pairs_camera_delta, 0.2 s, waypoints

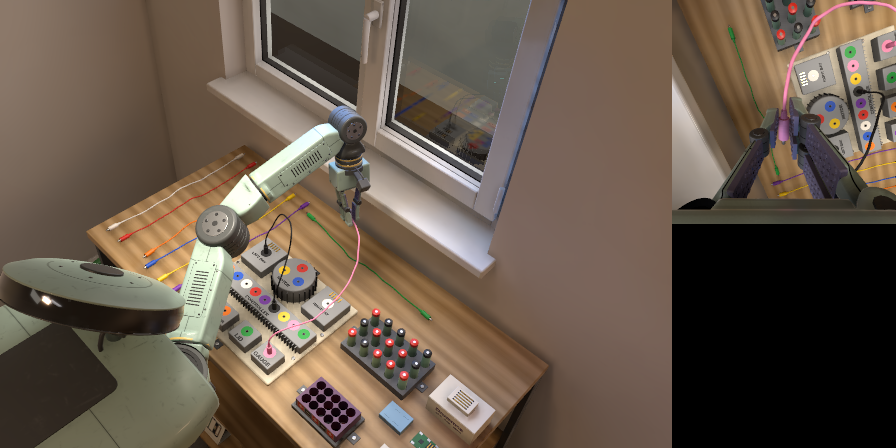R 36 -22 1572, 5 81 59, -90 29 -33, 12. Base. Camera 2170, 4 -70 -71

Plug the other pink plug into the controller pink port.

position x=-32 y=+10 z=-34 rotation rx=-6.2 ry=-6.8 rz=-12.6 grip=-2 | base forward=+0 left=+0 turn_left=+0.0
